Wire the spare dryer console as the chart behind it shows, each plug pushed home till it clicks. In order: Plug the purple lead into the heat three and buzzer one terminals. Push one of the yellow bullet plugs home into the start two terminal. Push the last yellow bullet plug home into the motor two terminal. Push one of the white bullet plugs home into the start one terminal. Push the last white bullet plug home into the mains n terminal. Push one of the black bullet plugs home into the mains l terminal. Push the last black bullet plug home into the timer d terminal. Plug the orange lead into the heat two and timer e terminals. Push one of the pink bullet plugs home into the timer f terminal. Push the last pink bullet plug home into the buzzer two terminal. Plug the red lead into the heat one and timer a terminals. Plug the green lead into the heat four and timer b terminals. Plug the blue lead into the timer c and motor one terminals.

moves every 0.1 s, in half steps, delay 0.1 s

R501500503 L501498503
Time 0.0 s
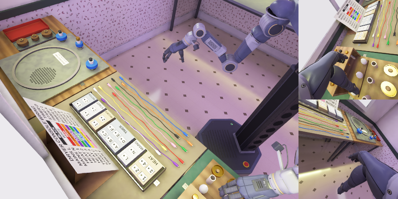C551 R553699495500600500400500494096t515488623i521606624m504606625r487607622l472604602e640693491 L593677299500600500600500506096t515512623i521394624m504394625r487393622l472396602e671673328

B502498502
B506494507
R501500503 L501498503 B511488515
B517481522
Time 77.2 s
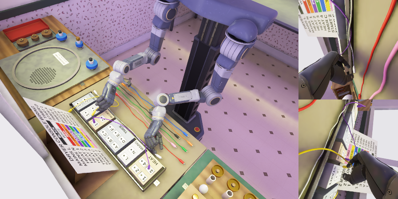C551 R449707405426562474531497405011t515529625i515565625m507543574r490540566l479539559e517698502 L528720355545557431582503557011t515471625i515435626m507456575r490460566l479461559e601699427

R494498510495510464500
R496500511495510464500
R496502511494508465500
R494504509493506465500
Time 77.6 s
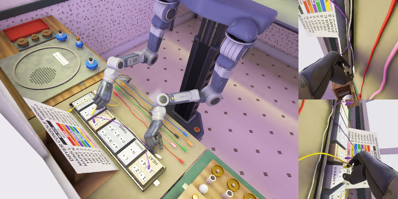C551 R448708407443579477521487403011t515529625i515565625m507543574r490540566l479539559e513697500 L528720355545557431582503557011t515471625i515435626m507456575r490460566l479461559e601699427

R494506509493506465500
R494506509492506467500
R494508509490506466500
R495506507490504466500
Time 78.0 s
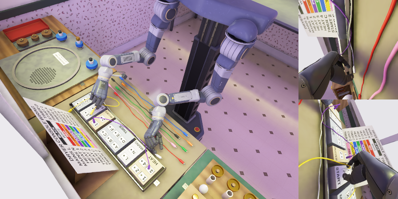C551 R447710408465590474512477403011t515529625i515565625m507543574r490540566l479539559e509695498 L528720355545557431582503557011t515471625i515435626m507456575r490460566l479461559e601699427

R495504507489502468500
R498504506489502470500
R499502504490502477500
R499500504493500484500
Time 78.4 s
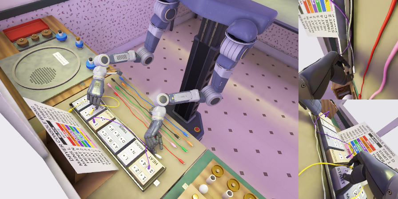C551 R447711409488594467502467406010t515529625i515565625m507543574r490540566l479539559e506694497 L528720355545557431582503557011t515471625i515435626m507456575r490460566l479461559e601699427

R501500503497500492500t500500499
R502500501
R502498501
R502494501
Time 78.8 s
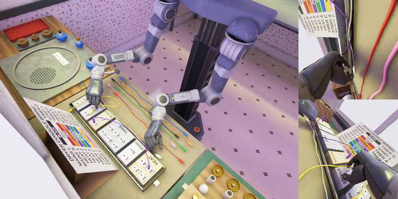C551 R447711410495593464499464407010t515529624i515565625m507543574r490540566l479539559e506694497 L528720355545557431582503557011t515471625i515435626m507456575r490460566l479461559e601699427

R502486501
R502478501
R502474501
R502474501
